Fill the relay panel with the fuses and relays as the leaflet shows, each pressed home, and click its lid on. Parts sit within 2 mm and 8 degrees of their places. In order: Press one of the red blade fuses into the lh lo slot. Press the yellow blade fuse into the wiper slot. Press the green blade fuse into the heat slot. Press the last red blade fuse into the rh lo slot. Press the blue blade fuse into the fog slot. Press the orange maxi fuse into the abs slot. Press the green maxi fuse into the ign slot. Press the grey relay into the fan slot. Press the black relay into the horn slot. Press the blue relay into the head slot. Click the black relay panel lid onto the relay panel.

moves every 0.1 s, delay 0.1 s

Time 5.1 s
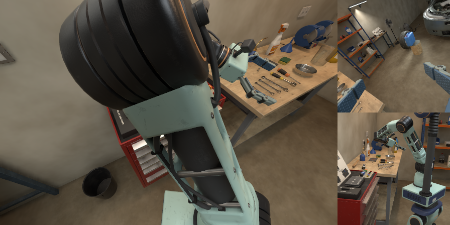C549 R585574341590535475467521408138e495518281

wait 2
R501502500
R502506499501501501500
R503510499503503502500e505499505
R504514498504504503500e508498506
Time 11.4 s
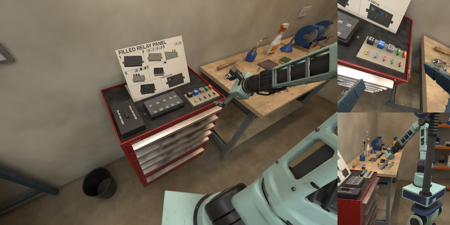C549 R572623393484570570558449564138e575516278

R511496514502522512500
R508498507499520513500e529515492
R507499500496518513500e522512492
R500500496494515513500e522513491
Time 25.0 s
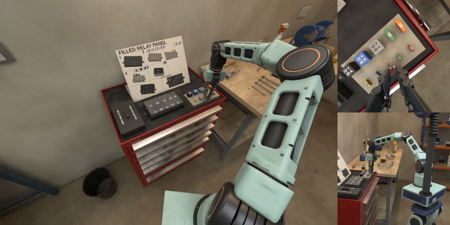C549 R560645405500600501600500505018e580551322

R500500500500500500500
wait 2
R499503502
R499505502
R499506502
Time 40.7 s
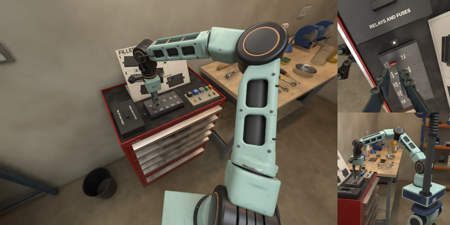C549 R487633380505599509469493595013e556540325

R526498506505518506500
R524499506505517506500
R524500506504517506500
R523500506504517506500
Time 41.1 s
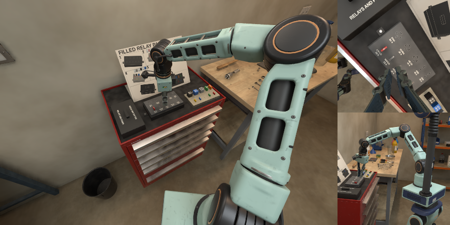C549 R498632383500599517495483599014e565535318

R522500506504517507500
R522500506504517507500
R522501506503517507500
R522501506503517508500
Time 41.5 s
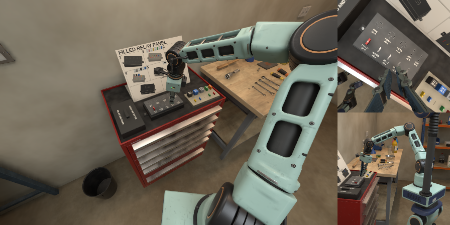C549 R508632385494597523523479595014e571532311

R521501506503516508500
R522501506503516508500
R522502506502516508500
R522502506502517509500
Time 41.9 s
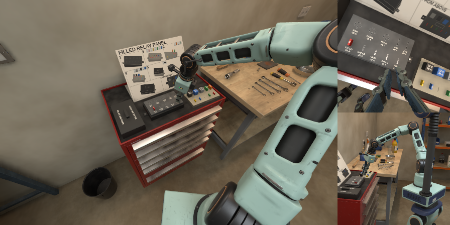C549 R518632388489595529548479585014e577530304

R522502506502517509500
R523502507502516509500
R524503507502515509500
R525504508501515510500
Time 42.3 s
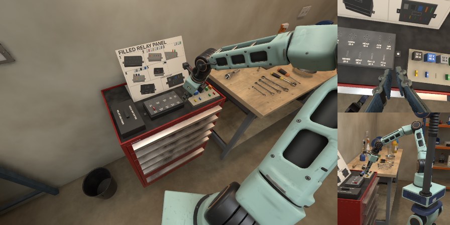C549 R529633391484592536572486568014e582529299

R526505508501515510500
R527507510501515510500
R525509510501514509500
R516511510501509506500
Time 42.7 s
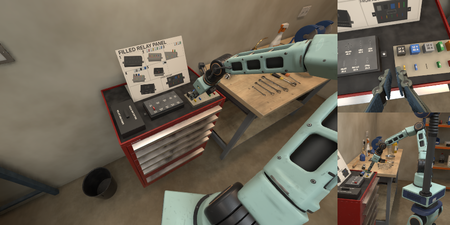C549 R539636394479589541585496552014e589533296

R506511508501505503500
R501507504500502501500
R500502501
R500500500500500500500
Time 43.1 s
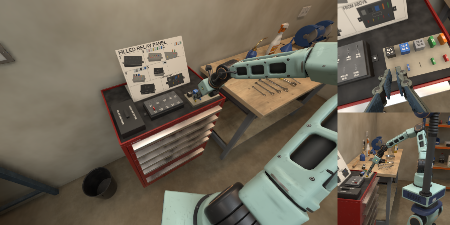C549 R542640397478588543589500546014e590535297

R500500500
hold
R502499501501501500500
R504499502
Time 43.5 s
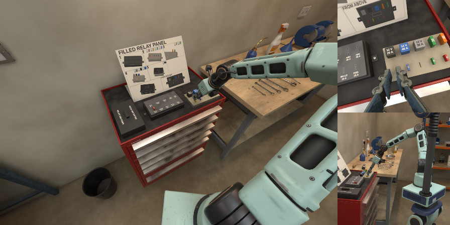C549 R542639397478587544589500546014e590534297

R502503503501500500500
R499507504
R497511505
R497513505
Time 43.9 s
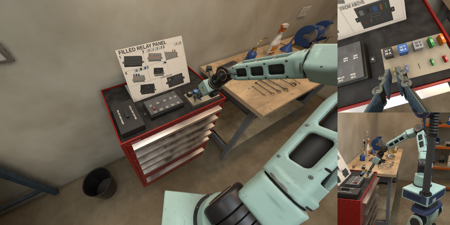C549 R542643399478587544589499546014e590536299

R498513505
R498510504
R499506502
hold
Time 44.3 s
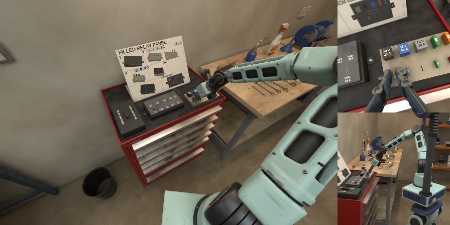C549 R541646400478587544589499546014e589537302

hold
R500500500500500500486
hold
hold
hold
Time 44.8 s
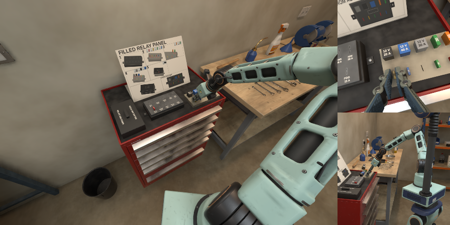C549 R541647400478587544589499546005e589537302

hold
hold
hold
hold
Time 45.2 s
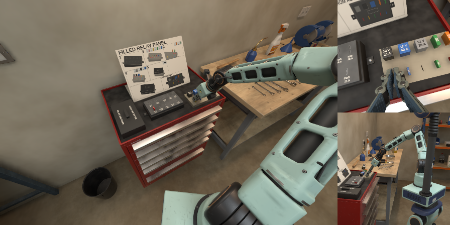C549 R541647400478587544589499546004e589537302

R500491500
R499483499
R494480497
R486482495
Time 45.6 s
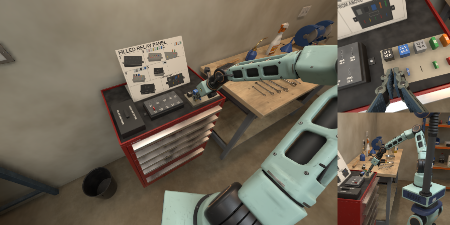C549 R541642400478587544589499546003e588535300

R473483491
R461484487
R454486485500499500500
R452489484499499500500
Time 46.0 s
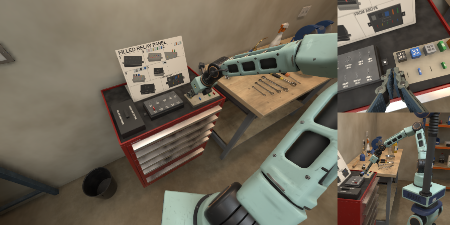C549 R528634396478587545589499546003e579527299

R452491484499499500500
R451493483
R450495483500499501500
R452498483499498501500
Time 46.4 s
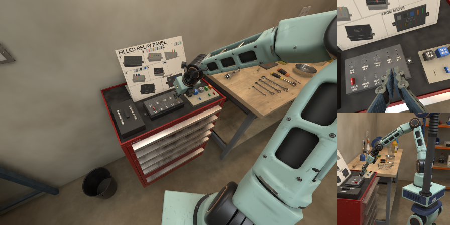C549 R507631389478587544588499547003e565520299

R459502486
R468505489
R480509493500500500500
R491511497
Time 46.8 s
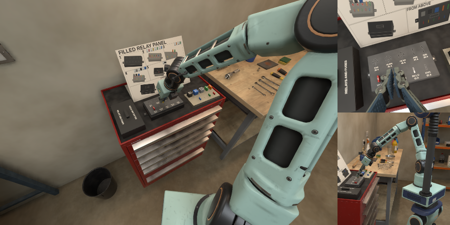C549 R490633383477587543588500548003e554518302

R497508499
hold
hold
hold
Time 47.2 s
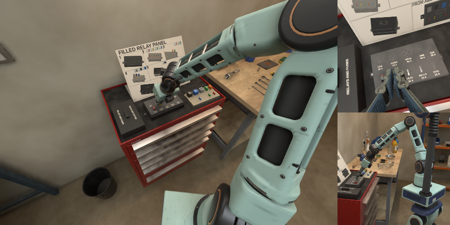C549 R489635383477587543588500548003e553519303

R501501500
R501503500
R500505500
R500506500
R500506500
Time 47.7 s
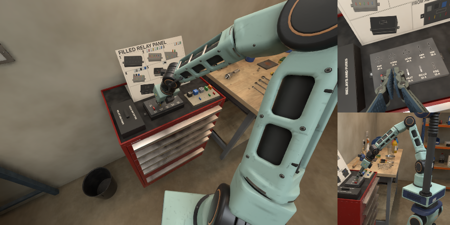C549 R489636383477587543588500548003e552519303

R501506501
R500507500
R501509500
R501511500
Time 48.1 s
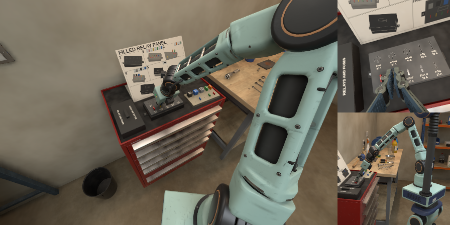C549 R489638383476587543588500548003e551519304

R501514500
R501517500
R501520499
hold
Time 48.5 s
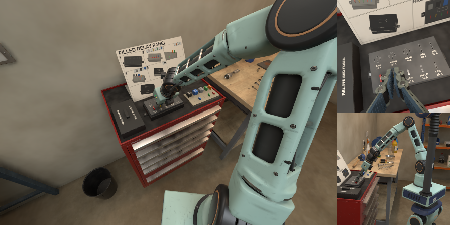C549 R489639384476586545587499548003e548519306

hold
R501516500
hold
R501515500
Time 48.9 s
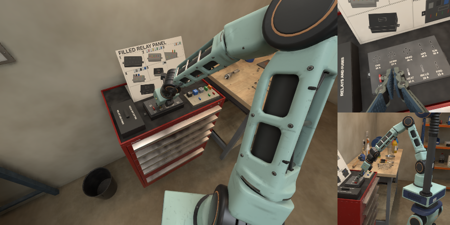C549 R489640384476586545587499548003e548519306

R501508500
R501502500498500499510
R500500500498500499508
hold
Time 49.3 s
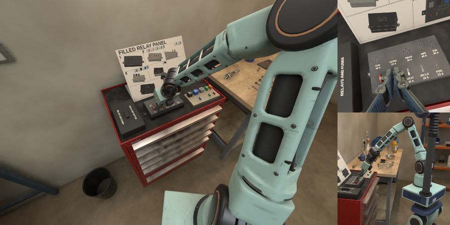C549 R489640382477587543588500548009e551520305

R500499500500500500500
hold
hold
hold
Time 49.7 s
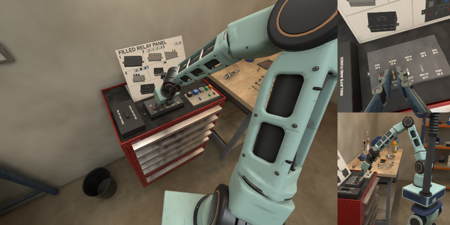C549 R489640383477587543588500548014e551520305

R500493500
R502486501
R513485504
R524488507
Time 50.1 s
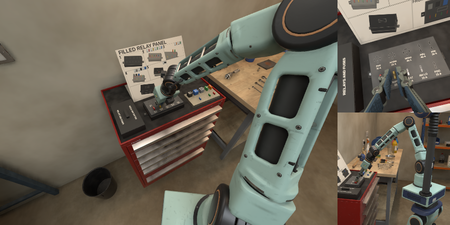C549 R490636383477587543588499548014e554519302

R537491511
R545494514500501500500
R550497515
R551498516501501500500
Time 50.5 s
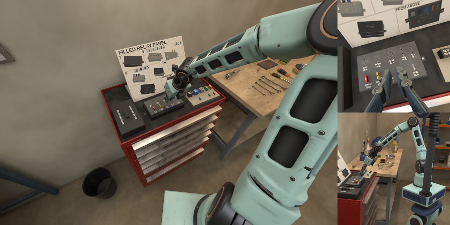C549 R507632388477587543588499547014e568522299

R551498516
R550500516
R550501516
R551502517501501501500
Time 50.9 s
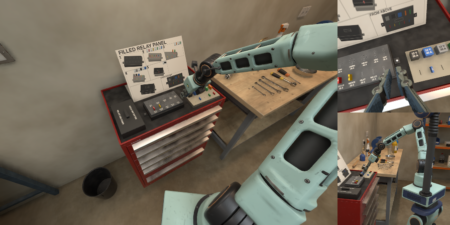C549 R529632394477587544588499547014e584529296

R550502517
R550504517
R549505517
R547506517501501500500
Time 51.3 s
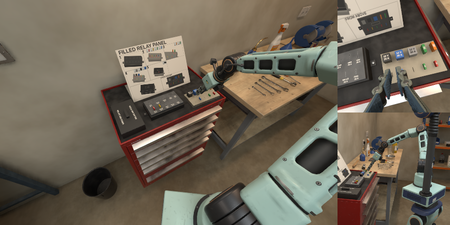C549 R554633402477586545589500546014e598540294

R539507516
R531509514
R517510511
R506510508
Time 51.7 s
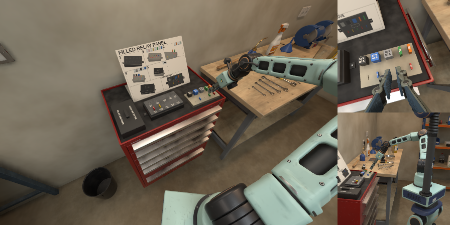C549 R567637408477586545589500546014e604549295

R500506505
hold
R500500500
hold
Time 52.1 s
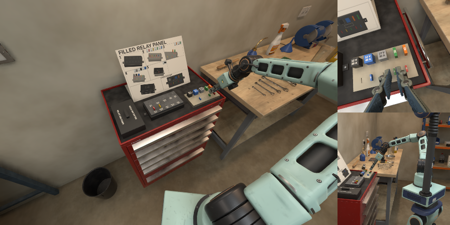C549 R567639409477586545589499546014e603550297

R500501500
R499505501
R498509502
R498512504
R498513505
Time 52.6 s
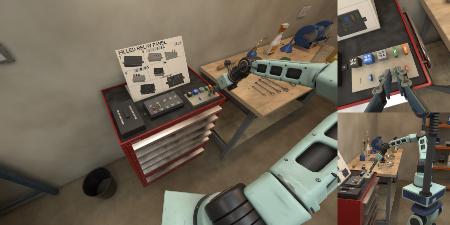C549 R567641410477586545589499546014e603551298

R497513505
R498511504
R499506503
hold
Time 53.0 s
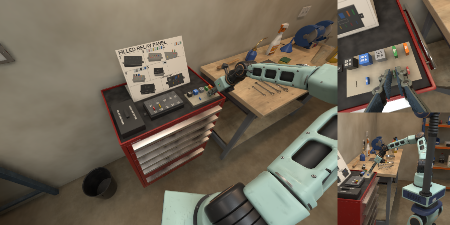C549 R566647412477586545589500546014e603554301

hold
R500500500500500500486
hold
hold
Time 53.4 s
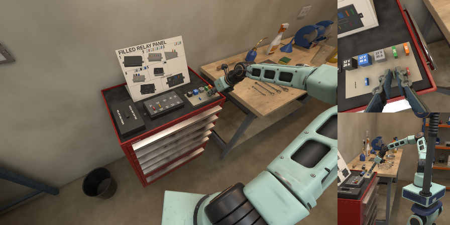C549 R566647412477586545589499546008e603554301

hold
hold
hold
hold
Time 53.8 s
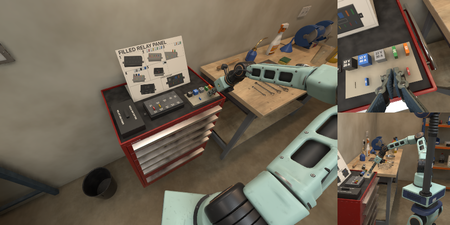C549 R566647412477586545589499546004e603554301

hold
R500491500
R499482499
R492480496
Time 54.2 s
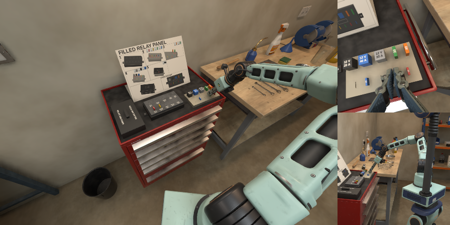C549 R566644412477586545589499546003e603552300

R482483493e489480497
R469485489e483474498
R457486484e479472498
R451489481e476473499
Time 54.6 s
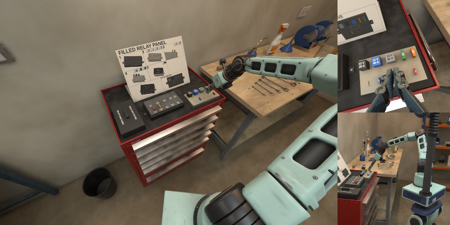C549 R553636408477586546589499546003e596542299

R448491480499499500500
R448493480
R448494481
R448496480500499500500
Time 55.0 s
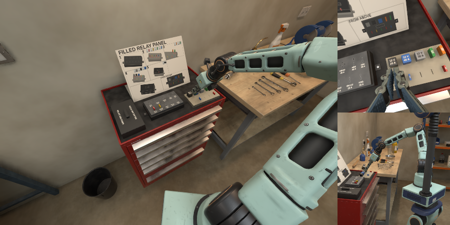C549 R534633400477586545589499546003e583530299

R448497480
R448498481499499500500
R449500481499499500500
R455503483
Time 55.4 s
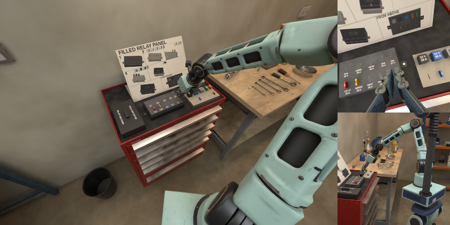C549 R511631392477586545588499547003e568522300

R464506486
R478509492500499501500
R489511496
R496508498
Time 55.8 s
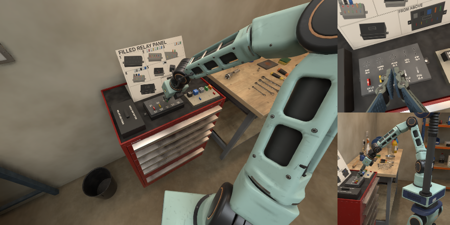C549 R498634387476586545588499548003e559520303

hold
hold
hold
R501503500
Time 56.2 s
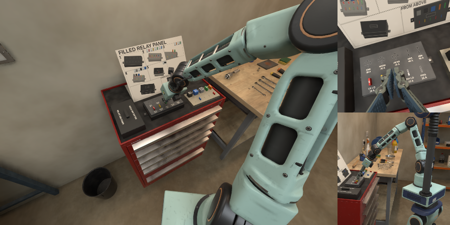C549 R497636387476586544588500548003e558520303

R501505500
R501506500
R500506500
R500507500
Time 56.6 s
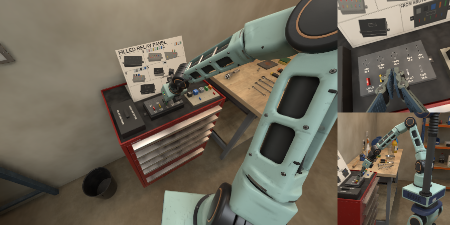C549 R497638387476586544588500548003e557520304

R500509500
R501512500
R501515500
R501519500
